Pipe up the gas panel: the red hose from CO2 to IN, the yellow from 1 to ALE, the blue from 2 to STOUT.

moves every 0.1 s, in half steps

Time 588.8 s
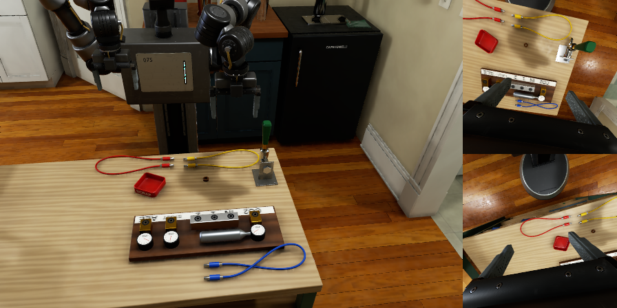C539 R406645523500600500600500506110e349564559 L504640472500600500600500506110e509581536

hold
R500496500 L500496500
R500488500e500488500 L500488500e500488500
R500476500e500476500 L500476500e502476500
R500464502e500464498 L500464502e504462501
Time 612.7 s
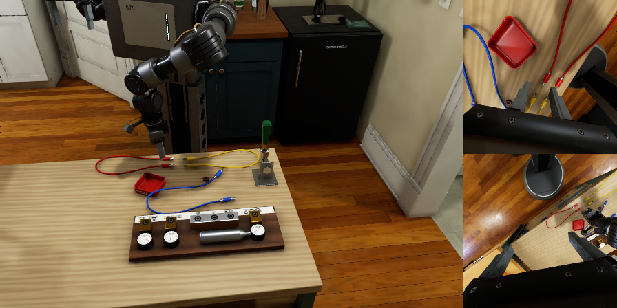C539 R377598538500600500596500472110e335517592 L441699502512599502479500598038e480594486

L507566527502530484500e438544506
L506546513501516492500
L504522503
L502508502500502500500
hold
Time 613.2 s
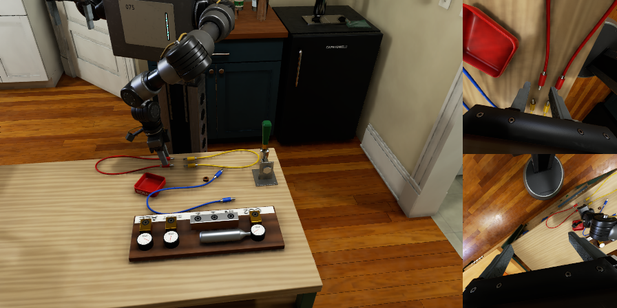C539 R377598538500600500596500472110e335516591 L443709505520598501494500600038e472602487

hold
hold
hold
L498512502500498498488
L497524504
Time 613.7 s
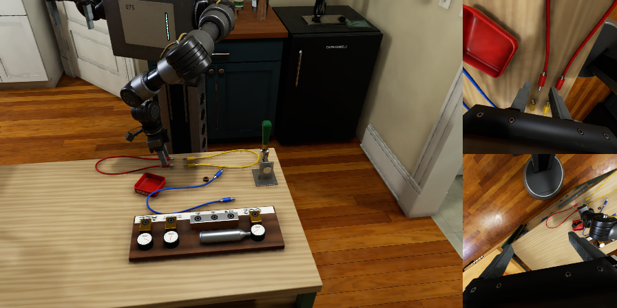C539 R377598538500600500596500472110e335516591 L442710505520598501494500600038e471602487

L495532505500498498500
L496534502e498538502
L498530502e504540501
L500520502e506536501
hold
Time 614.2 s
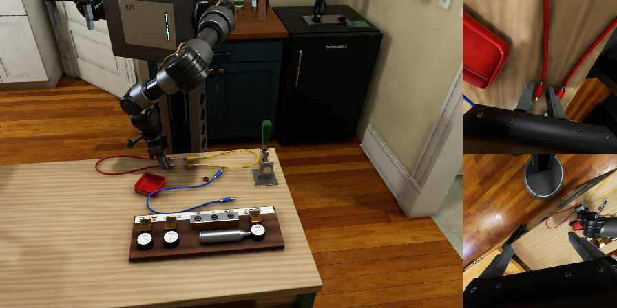C539 R377598538500600500596500472110e335517591 L442717506521598501493500600026e470611488

L500502500
hold
L500500500500500500474
hold
hold
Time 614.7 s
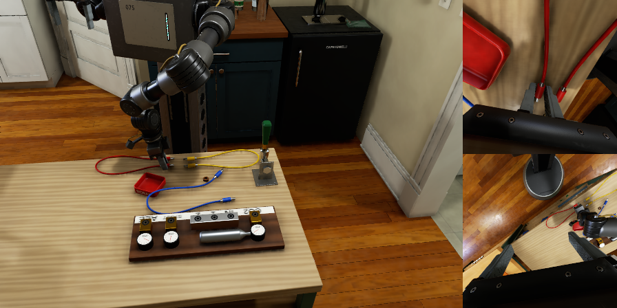C539 R377598538500600500596500472110e335517591 L442718506521598501493500600014e471612488

hold
hold
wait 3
L500486502
L502466502
L510432501
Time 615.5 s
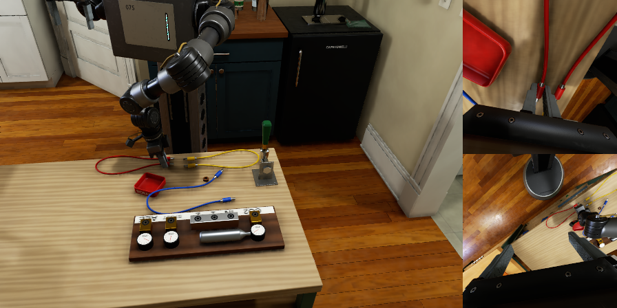C539 R377598538500600500596500472110e335517591 L442715506521598501493500600013e471609488

L518404500500498502500
L528386499500496504500
L538378499501496506500
L546374498501496506500e577390505
L550374500501496506500e575370519
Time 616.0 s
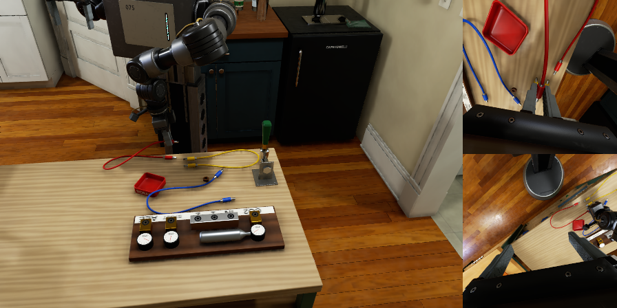C539 R377598538500600500596500472110e335517591 L449687506517599501491501600013e486587486

L551376502501496506500e580374530
L553374502501496506500e595388539
L554378497501496506500e604406546
L558378493501496510500e618418556
L560382483500492514500e631436565
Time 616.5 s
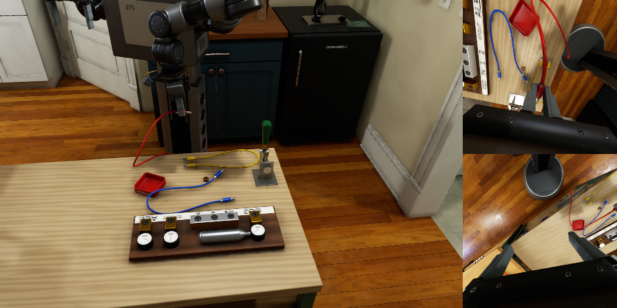C539 R377598538500600500596500472110e335517591 L463655505510599501487500599013e510560497

L559388469498490518500e638458570
L555402443495484529500e648490572
L548426417491480539500e643528565
L535466391488474548500e629562549
L521506375484472550500
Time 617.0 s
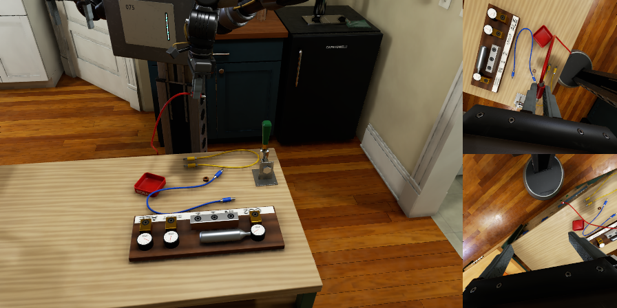C539 R377598538500600500596500472110e335517591 L475634489482598495473500596013e546560513

L508542370482472549500
L500560373480474547500
L501568379476474547500
L510572384474474548500
L527576392473472546500
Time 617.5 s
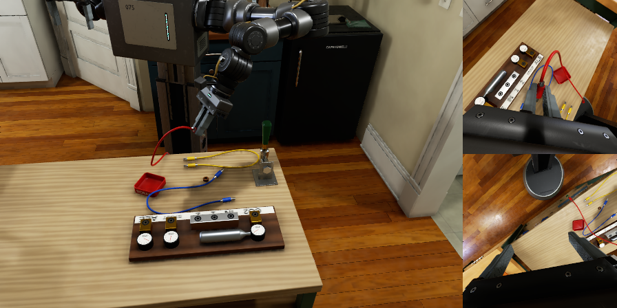C539 R377598538500600500596500472110e335516591 L476648458448581473452499588013e561585516

L542580400471472544500
L560582414471474540500
L578580430470476538500
L595576452472478534500
L605572471473478527500
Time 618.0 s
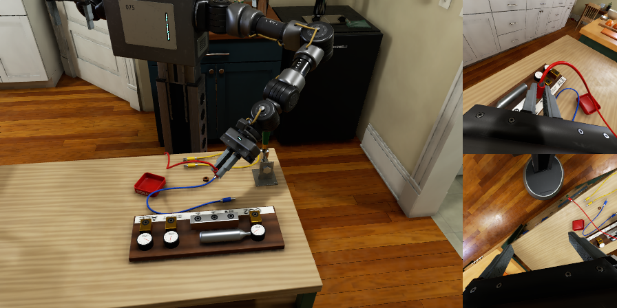C539 R377598538500600500596500472110e335516591 L493668438434551445435499576013e570605524

L608574481475480525500
L603576485477482525500e494556501
L591582487478484521500
L569580487478486519500
L539566493484490514500
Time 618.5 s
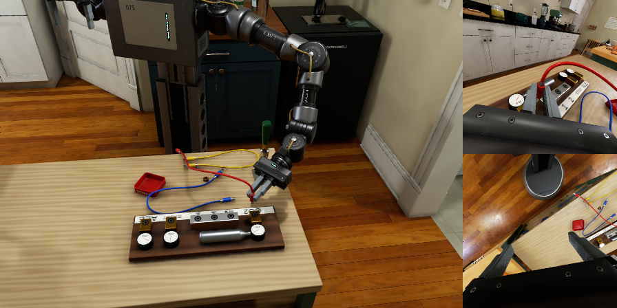C539 R377598538500600500596500472110e335517591 L518687433436526427425500566013e568621525

L516546498491494509500
L502524498497496504500
L498510500
hold
hold
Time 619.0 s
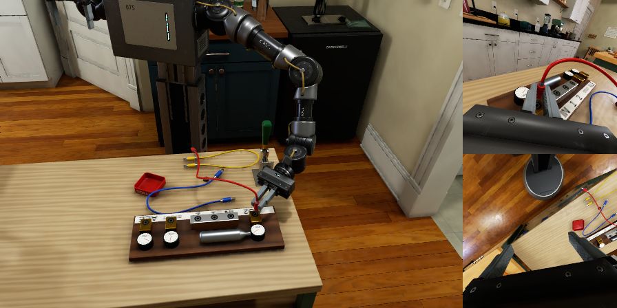C539 R377598538500600500596500472110e335517591 L520694433438521425423500564013e564629523

hold
hold
hold
hold
hold
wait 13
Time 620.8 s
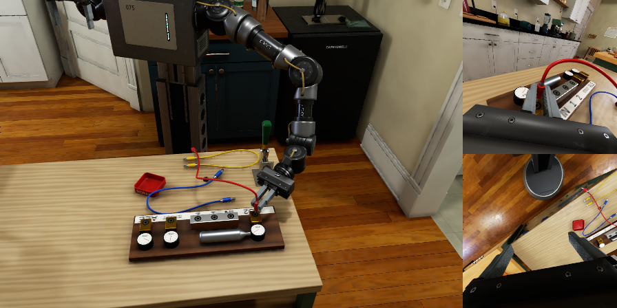C539 R377598538500600500596500472110e335517591 L520694433438521425423500564013e564629523

L498504502498500502500
L497508504
L497510504
L498512502
L500514500
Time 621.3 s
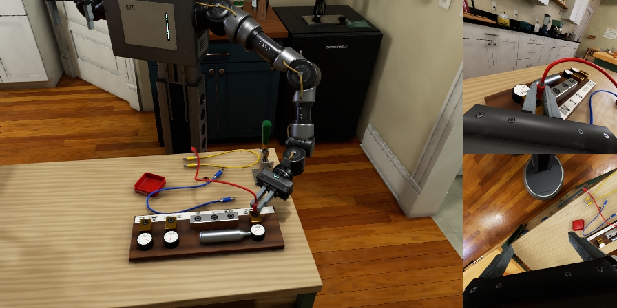C539 R377598538500600500596500472110e335517591 L519696434437520425423500564013e563632523

L500516500
L500518500
L498522500
L498528498502500498500
L498530498504500498500
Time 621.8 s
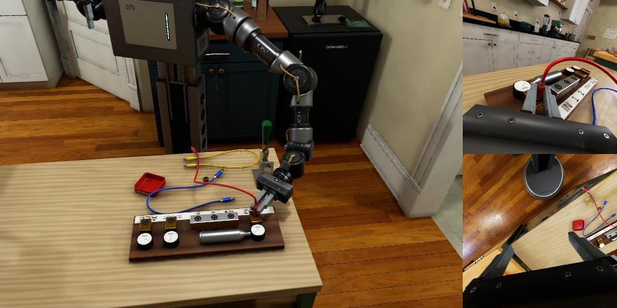C539 R377598539500600500596500472110e335517591 L519699434437519424423500564013e561636523

L500530498
L500534498506500497500
L500536498
L500532498
L500532498507500495500
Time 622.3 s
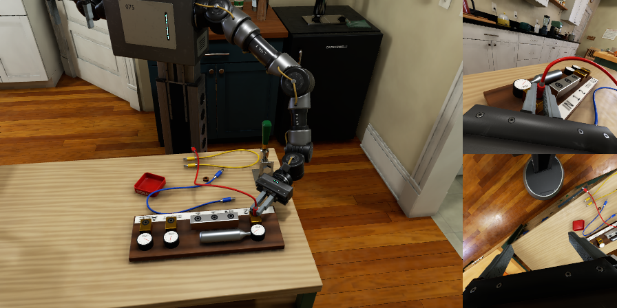C539 R376598539500600500596500472110e335517591 L519701434437518424423501564013e559639523

hold
hold
L500520498506500497500
L498510498
L498504498504500500500
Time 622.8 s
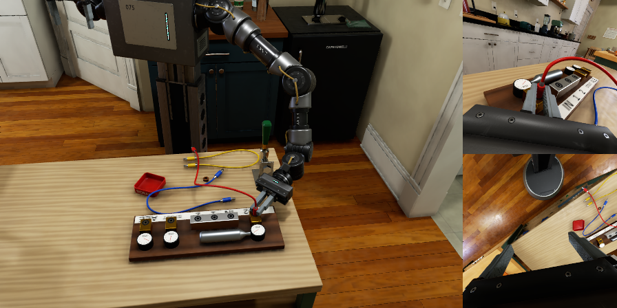C539 R377598538500600500596500472110e335517591 L519701434437519424423500564013e560638523

L498498498
hold
L498498498500500500500
hold
hold
L498498498500500500519
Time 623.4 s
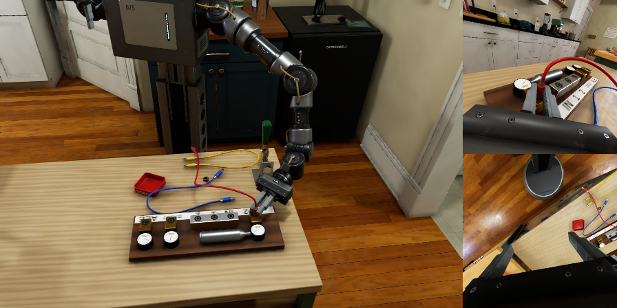C539 R377598538500600500596500472110e335517592 L519701434437519425423500564013e561636523

hold
hold
hold
L500500502
hold
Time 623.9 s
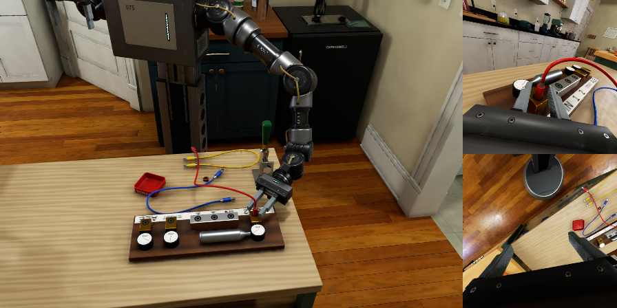C539 R377598538500600500596500472110e335517591 L519700433437519425423500564032e560636523

hold
hold
L512494515502500498500
L526484531507500495500
L547464551516500486500
L552446566526504479500
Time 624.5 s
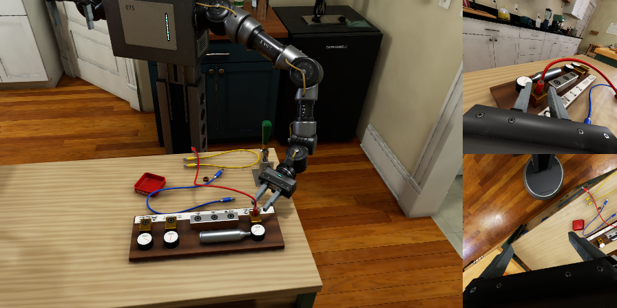C539 R377598538500600500596500472110e335517591 L524697439439526426423500564032e567627527

L536426566527522475500
L509416559525542475500
L486414550521556477500
L471420546516562480500
L456426554512566482500
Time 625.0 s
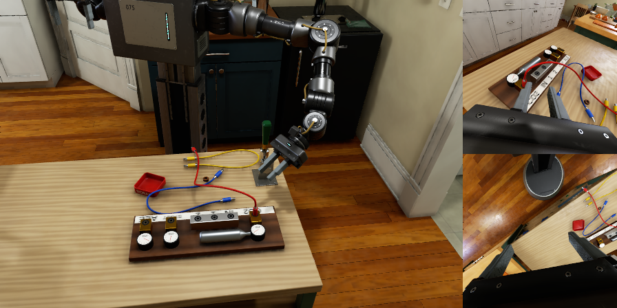C539 R377598538500600500596500472110e335517591 L526678453427552456449501586032e579607541

L444432569510566483500
L428442585508562483500
L417454599506558481500
L412470606504554483500
L414482605502550484500e491480479
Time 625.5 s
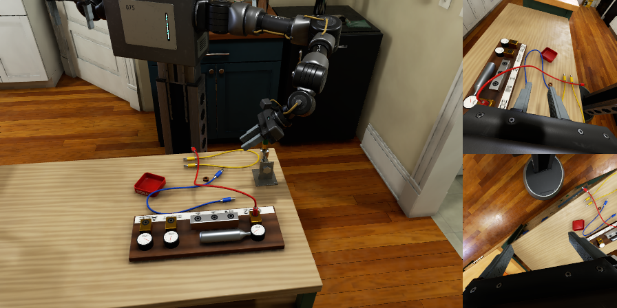C539 R377598538500600500596500472110e335517591 L508665475424565498497500600032e578602538

L412492604500550486500
L414498603498550486500
L412510605498550486500
L416518603496548486500
L416532601494552487500e451480425
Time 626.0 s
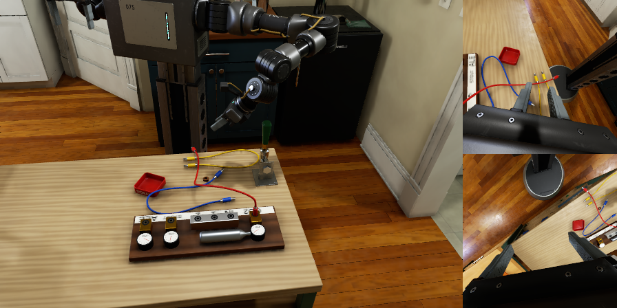C539 R377598538500600500596500472110e335516591 L487666501438574526538500592032e573599528

L423544594492554485500e433484412
L433564581490558485500e413492398
L442584570488562485500
L456600552486560488500
L469614540487558490500
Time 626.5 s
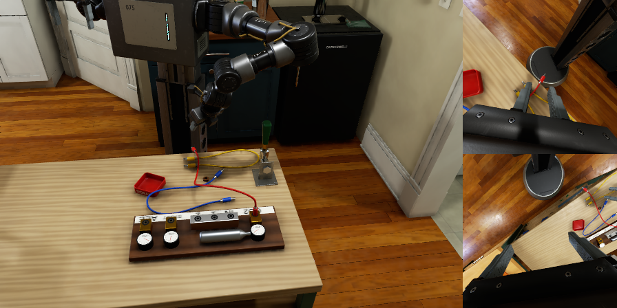C539 R377598538500600500596500472110e335517591 L470684521466584543579500562032e549599504

L480616533487550492500
L485606526489538495500
L490580519494522497500e442544475
L495554511496512499500
L499526504
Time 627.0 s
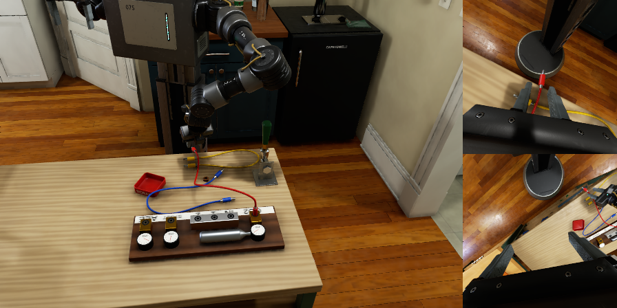C539 R377598538500600500596500472110e335517591 L467707527483588545593499536032e530612493

hold
hold
hold
L499506510500504502491
L498514520500510502500
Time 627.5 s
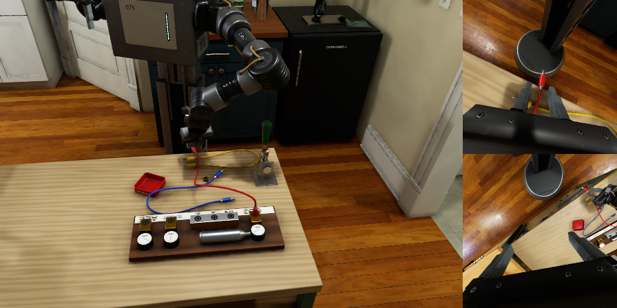C539 R377598538500600500596500472110e335517591 L467709528484588545594500533026e529613493

L497524529502516502500
L497528529504518500500
L498532520502512500500
L499534508500506500500
L500528500
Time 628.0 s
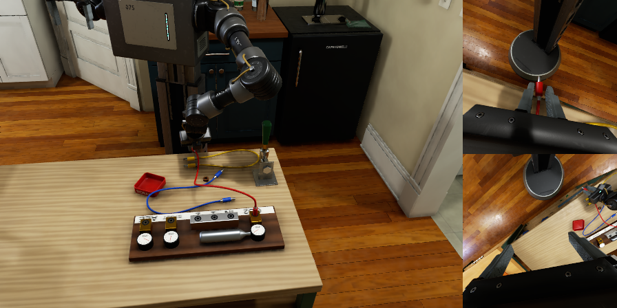C539 R377598538500600500596500472110e335517591 L466717533489587548597500523023e524619492

L500518498
hold
hold
L500500500
L500500500500500500477
hold
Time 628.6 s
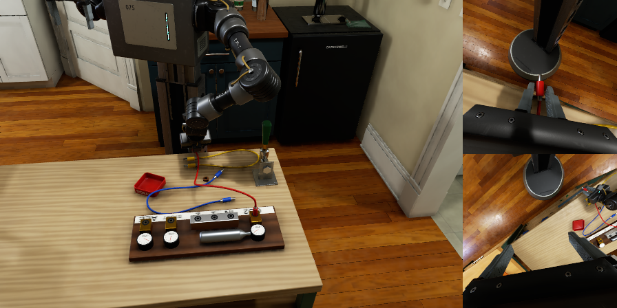C539 R377598538500600500596500472110e335517591 L466719532489587547597500523021e523621492

hold
hold
hold
hold
L501486496
L505468489498498500500
